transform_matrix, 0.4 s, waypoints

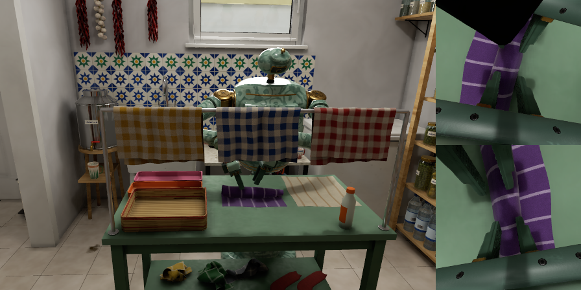R 487 -187 59, -1 36 -93, 100 0 -1, 25. L 483 -122 77, 0 -37 -93, -100 0 0, 26. Base. Camera 1637 -348 596, -95 5 -30, 5 100 2
right matrix: 0.005 1.000 -0.008 0.487 0.931 -0.002 0.364 -0.187 0.364 -0.010 -0.931 0.059; gripper: 0.025
left matrix: 0.002 -1.000 0.000 0.483 -0.931 -0.001 -0.366 -0.122 0.366 0.001 -0.931 0.077; gripper: 0.026
base: 0.000 0.000 0.000

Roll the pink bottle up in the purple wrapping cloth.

right matrix: 0.005 1.000 -0.007 0.512 0.932 -0.003 0.362 -0.187 0.362 -0.008 -0.932 0.057
left matrix: 0.002 -1.000 -0.002 0.484 -0.931 -0.001 -0.365 -0.122 0.365 0.002 -0.931 0.076
